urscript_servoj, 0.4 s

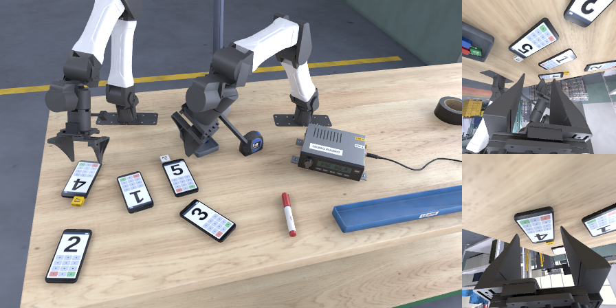R joints -20 -19 142 28 83 -11, 301 -374 38, 49 -5 -87, 13 99 1, 75. L joints 44 33 60 67 60 -71, 369 -71 136, -15 -56 -81, 88 -46 16, 50. Camera 1097 -57 765, -74 8 -66, 6 100 6
servoj([-0.3458, -0.3336, 2.4750, 0.4971, 1.4507, -0.1854]) # right
rq_move(0) # right
servoj([0.7729, 0.5830, 1.0524, 1.1668, 1.0435, -1.2345]) # left
rq_move(86) # left

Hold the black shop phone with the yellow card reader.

servoj([-0.3530, -0.3191, 2.4852, 0.4805, 1.4507, -0.1946]) # right
